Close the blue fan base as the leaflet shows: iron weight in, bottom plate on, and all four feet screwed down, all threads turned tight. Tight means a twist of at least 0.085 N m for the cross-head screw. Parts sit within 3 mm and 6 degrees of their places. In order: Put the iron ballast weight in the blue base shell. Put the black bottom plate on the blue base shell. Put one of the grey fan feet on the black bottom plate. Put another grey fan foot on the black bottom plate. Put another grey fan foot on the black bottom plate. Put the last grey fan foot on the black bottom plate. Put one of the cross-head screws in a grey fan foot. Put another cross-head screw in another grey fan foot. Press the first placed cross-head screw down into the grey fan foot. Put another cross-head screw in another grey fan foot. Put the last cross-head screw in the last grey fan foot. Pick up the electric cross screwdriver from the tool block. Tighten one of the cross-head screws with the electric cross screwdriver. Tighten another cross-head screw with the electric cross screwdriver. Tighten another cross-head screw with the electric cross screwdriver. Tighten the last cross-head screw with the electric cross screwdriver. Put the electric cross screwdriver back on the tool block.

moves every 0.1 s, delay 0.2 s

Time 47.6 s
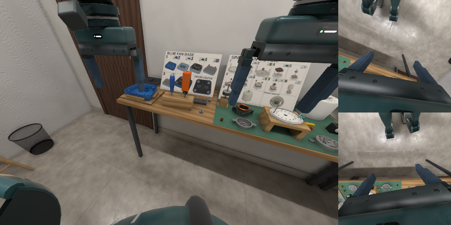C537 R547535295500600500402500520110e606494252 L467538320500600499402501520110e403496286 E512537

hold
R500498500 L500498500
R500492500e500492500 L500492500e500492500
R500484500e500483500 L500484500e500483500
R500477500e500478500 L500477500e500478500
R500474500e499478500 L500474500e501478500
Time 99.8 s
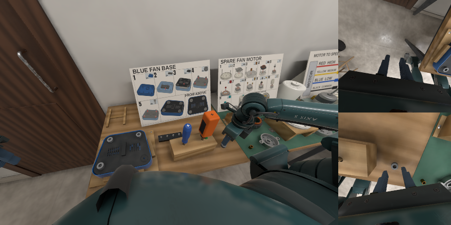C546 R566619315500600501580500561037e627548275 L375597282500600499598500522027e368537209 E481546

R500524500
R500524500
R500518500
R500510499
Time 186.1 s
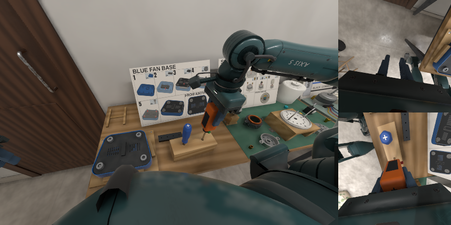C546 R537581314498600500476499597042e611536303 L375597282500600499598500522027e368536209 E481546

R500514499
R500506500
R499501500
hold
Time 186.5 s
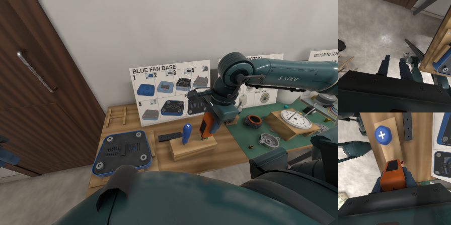C546 R537590313498600501476499597042e612539303 L375597282500600499598500522027e368536209 E481546

hold
hold
R500500499500500500518
Re501496499
R500500500
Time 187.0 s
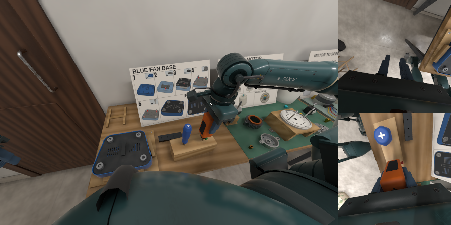C546 R537590314499600500476499597042e612539303 L375597282500600499598500522027e368536209 E481546

hold
hold
hold
R500494500
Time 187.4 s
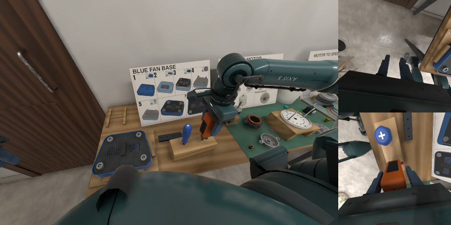C546 R537590313499600500476499597060e612538303 L375597282500600499598500522027e368536209 E481546

R500484500
R500471501
R500461501
R500455500
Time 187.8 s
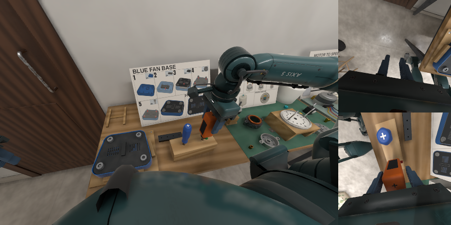C546 R537585313499600500476499597060e612538303 L375597282500600499598500522027e368536209 E481546

R500453499
R502454493
R503459484e498482498
R505468479
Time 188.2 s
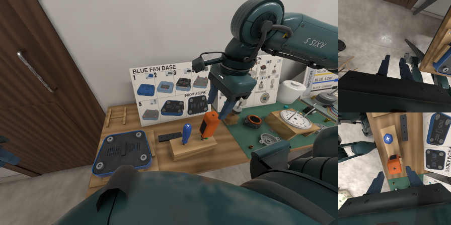C546 R537565313498600501476499597060e610532304 L375597282500600499598500522027e368536209 E481546

R504479480
R503489487499500500500
R501496494
hold
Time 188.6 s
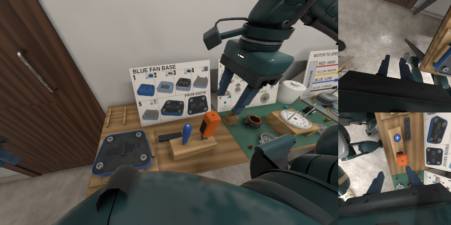C546 R539553305498600501476499597060e610526303 L375597282500600499598500522027e368536209 E481546

R500500500
hold
hold
hold
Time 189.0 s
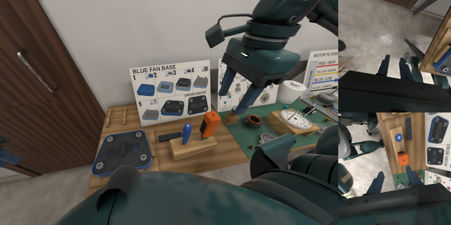C546 R539552304499600500476499597060e610526303 L375597282500600499598500522027e368536209 E481546

hold
hold
hold
hold
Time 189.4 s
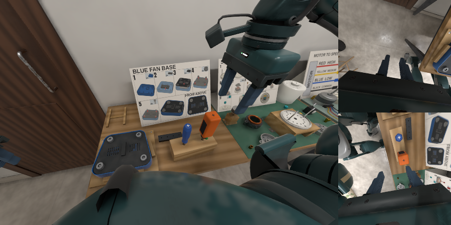C546 R540552304499600500476500597060e610526303 L375597282500600499598500522027e368536209 E481546

done
